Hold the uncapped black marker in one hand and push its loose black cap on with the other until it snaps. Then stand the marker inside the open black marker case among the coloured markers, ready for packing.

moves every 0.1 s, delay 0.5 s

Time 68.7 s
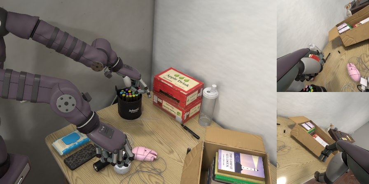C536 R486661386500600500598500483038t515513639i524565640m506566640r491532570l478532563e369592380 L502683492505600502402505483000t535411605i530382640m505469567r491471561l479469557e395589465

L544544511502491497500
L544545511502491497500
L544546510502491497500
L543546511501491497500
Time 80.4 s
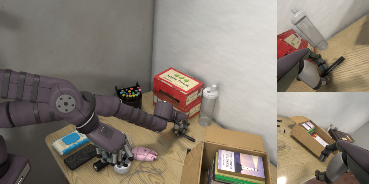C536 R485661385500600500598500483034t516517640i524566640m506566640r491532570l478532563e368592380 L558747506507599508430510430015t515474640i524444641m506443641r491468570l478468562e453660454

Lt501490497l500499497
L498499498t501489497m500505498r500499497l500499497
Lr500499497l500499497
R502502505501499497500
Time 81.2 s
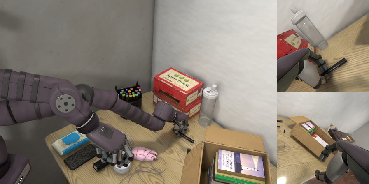C536 R485661385500600500598500483034t516517640i524566640m506566640r491532570l478532563e368592380 L558748506507599508430511429009t515470639i524446640m507446640r491467562l478466555e451659461

R523523534506491481500 L499492499
R523524535506491481500 L497484497499501501500
R523524534506491481500 L493474493499501502500
R523524534506491481500 L488464484498502505500
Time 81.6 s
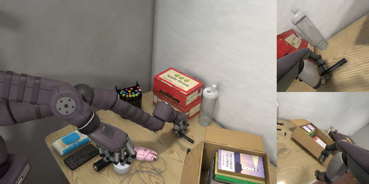C536 R489664391508600503599492487034t516517640i524566640m506566640r491532570l478532563e368594383 L558748506507599508430511429009t515470639i524446640m506446640r491465558l478465552e451659461

R523524533507491481500 L484457473497504509500
R524524534507491481500 L482455464496506512500e490462502
R524525534507492481500 L481456459496507514500e490467501
R524525535506492481500 L480459457496507515500
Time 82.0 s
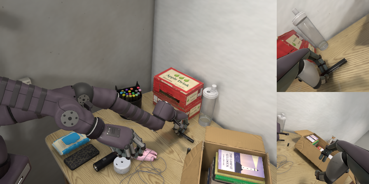C536 R499673404529595511596471496034t516518640i524566640m506566640r491532570l478532563e371601391 L558745505507600507429510430009t515470639i524446640m506446640r491464557l477464551e450654462

R524525535506491481500 L480461455495507515500
R525525534506491481500 L480462454495507515500
R525526533507491481500 L480461453495507516500
R525526533507491481500 L480462453495508516500
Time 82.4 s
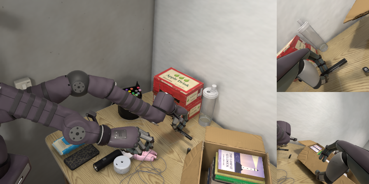C536 R509681417548585522587451503034t516518640i524566640m506566640r491532570l478532563e378612400 L552731496497600504426500433009t515470639i524446640m506446640r491464557l477464551e446639462

R525526533507491481500 L480462454495508516500e501496489
R524523529506492483500 L481466458495507514500e504497487
R521520523505493485500 L484471465496505512500
R514512514504495490500 L489480476497503509500
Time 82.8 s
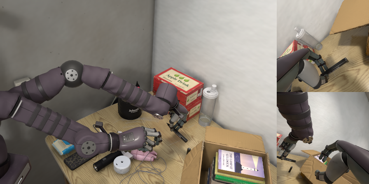C536 R519689430562571534573432507034t516518640i524566640m506566640r491532570l478532563e387630407 L545717480480598500422484440009t515470639i524446640m506446640r491464557l477464551e444631459

L493489487
R501500501501499498500
hold
hold
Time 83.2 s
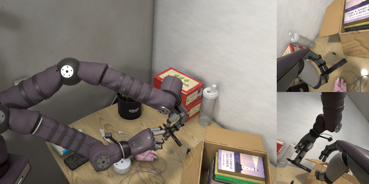C536 R528698442572553545556417509034t516518640i524566640m506566640r491532570l478532563e397650409 L538705465463593497421467448009t515470639i524446640m506446640r491464557l477464551e444627455

hold
hold
R504501503t500502500 L499499499
R508504506t500506499i500498499m500498499r500500498l500500499
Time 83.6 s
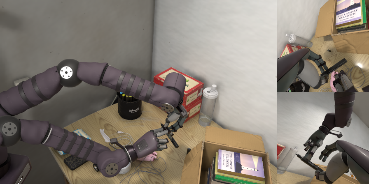C536 R531700445573547549550414508034t516518640i524566640m506566640r491532570l478532563e400654408 L535701461457590496422461451009t515470639i524446640m506446640r491464557l477464551e444628453

R512507508t500502500i500499500m500499500r501500500l499500500
R513507509500499500500t500505499i500497499m500497499r500501498l500500498
R513508509t499501501i500497501m500497501r500500501l500500501
R511507508t500502500i500500501m500499500l500500501
R507504505t500506499i500498500m500498500r500500499l500500499
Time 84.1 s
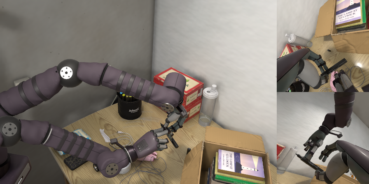C536 R532700446573547549550414508033t516518640i524566640m506566640r491532570l478532563e401656407 L535701461457590496422461451009t515470639i524446640m506446640r491464557l477464551e445628453

Rt500502500i500499500m500499500r500500501l500500499 Lt502489497i498507497
Rt500498501i500498500r500500501l500500501
Rt500502501i500496501m500496501l500500501
Rt500504500i500495500l500500501
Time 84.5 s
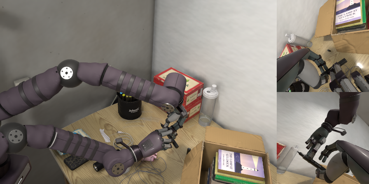C536 R537703449573547549550414509025t515523639i524563640m506563640r491532569l478532562e406661404 L536701461457590496422461451009t515470639i524446640m506446640r491464557l477464551e445628453

Rt500506500i500494500m500495500
Rt500505500i500494500m500494500
Rt500504500i500494500m500494500
Rt500500499i500499500m500494500
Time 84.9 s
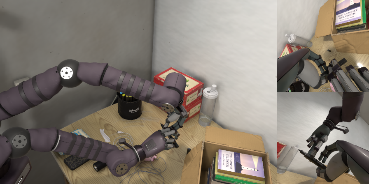C536 R539704450573547550550414509023t515524640i524562641m506562640r491532570l478532562e407662403 L536701461457590496422461451009t515470639i523446640m506446640r491464557l477464551e445628453

R499499499t500506498i499497498m500499498r500500499l500500499
Rt501512496i499496497m500498497r500500496l500500497
Rt501516496i499494498m499496497
Rr500500496l500500497
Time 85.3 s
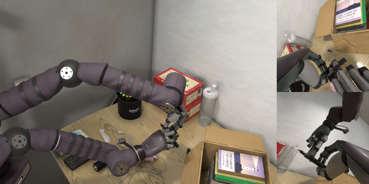C536 R539704450573547550550414509011t515529640i524555641m506555641r491532570l478532563e407662403 L536701461457590496422461451009t515470639i523446640m506446640r491464557l477464551e445628453

Rt501513497i498493498r500501496l500501497
Ri498493497m500493497l500501497
Rr500501497l500501497
Rm500494497r500501497l500501497
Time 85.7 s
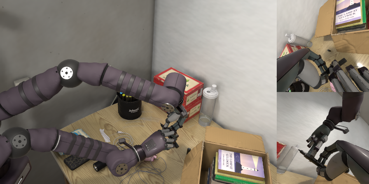C536 R539704450573547550550414509009t515530639i524554640m507555640r491532568l478532561e407662403 L536701461457590496422461451009t515470639i523446640m506446640r491464557l477464551e445628453

Lt501492498i499505498m500504499
Rr500501497l500501497 Lt500497499i500502499m500501499
Lt500501500i500499500m500499500
Rr500501498l500501498 Lt500503500i500497500m500497500
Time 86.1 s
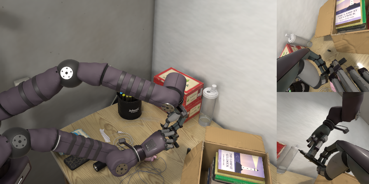C536 R539705450573547550550414509009t515531640i523554641m506555640r491533563l478533557e407662403 L536701461457590496422461451009t515470639i523446640m506446640r491464557l477464551e445628453

Lt500505500i500495500m500495500
Rr500502499l499502499 Lt500510500i500491500m500491500r500502505l501502505
Lt500507500i500493500r500502506l501504507
Lm500496501r500502506l501503507
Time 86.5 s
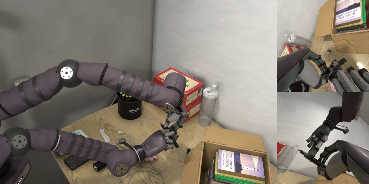C536 R539705450573547550550414509009t515530640i523554641m506554640r491534560l478534553e407662403 L536701461457590496422461451010t515471639i523445640m506446640r491464557l477464551e445628453

Lr500501507l500501506
Lr500502506l500500504
L499498499i501500501r500502505
L500496499
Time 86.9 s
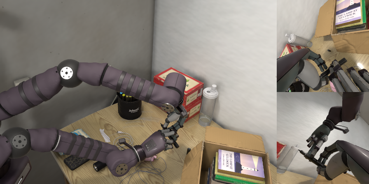C536 R539705450573547550550414509009t515530640i523554641m506554640r491536558l477535552e407662403 L536701461457590496422461451025t515478639i523438640m506438640r491465560l477466554e445628453

L501493499l500500501
L504487499
L506483500
L507480500500501499500
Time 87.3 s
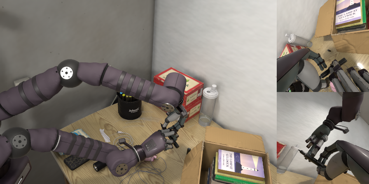C536 R539705450573547550550414509009t515530640i523554641m506554640r491537558l477536552e407662403 L536701461457590496422461451029t515480639i523436640m506436641r491467569l478468562e445628453

L507482500500502498500
R496498497502499504500e497498502 L507489502500504496500
R493498494504498509500 L508497505499506494500
R489497490507496514500 L508508508499508493500
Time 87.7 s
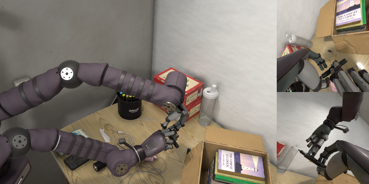C536 R539705450573547550550414509009t515530640i523554641m506554640r491537558l477536552e407662403 L537698461457590496422461451029t515480639i524436641m506436641r491468570l478468563e446630451

R487496488509495517500 L508516508499508493500
R486497486510495520500 L508522508499508493500
R486498487510495521500 L507525509499508492500
R486499487509495521500 L506525510499508492500
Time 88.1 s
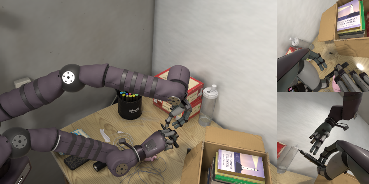C536 R538705450571549551552415508009t515530640i523554641m506554640r491537558l477536552e406661404 L540694461460591497420463453029t515480639i524436641m506436641r491468570l478468563e446630450

R485499487509494521500 L506526510499508492500
R485498487509494521500 L506527509499508492500
R486498486510494521500e514468472 L506528509499508492500
R486498487510494521500 L506527509498508492500e499511517
